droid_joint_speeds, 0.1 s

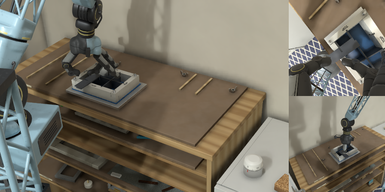R joints 28 33 24 124 -3 25 56, 595 -14 112, 4 20 -98, 49 -86 -15, 26, tips 0 -27 158, 30 124 157, 0 23 160, -30 121 160. Torso joints 630. Camera -851 -687 1010, 80 25 -54, 25 -97 -6

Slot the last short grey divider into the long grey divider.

[0.65, 0.19, 0.61, 0.05, -0.29, -0.06, -0.99, 0.87, 0.000, 0.011, 0.005, 0.000, 0.000, 0.000, 0.000, 0.012, 0.001, 0.000, 0.000, 0.000, 0.002]
